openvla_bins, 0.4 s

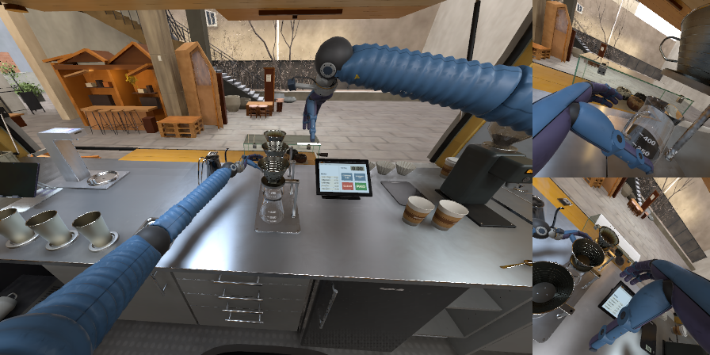R 152 -161 627, 0 84 54, 5 -54 84, 116, tips 15 -27 139, 23 111 142, 6 111 142, -11 111 137. L -19 -84 1090, 91 14 38, 21 64 -74, 116, tips 15 27 139, 23 -110 142, 6 -111 142, -11 -111 138. Camera 608, 0 -84 -54

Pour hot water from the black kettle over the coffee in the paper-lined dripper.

128 128 128 128 128 128 255 128 128 128 128 128 128 128 128 128 128 128 128 148 130 135 128 128 128 255 128 128 128 128 128 128 128 128 128 128 128 128
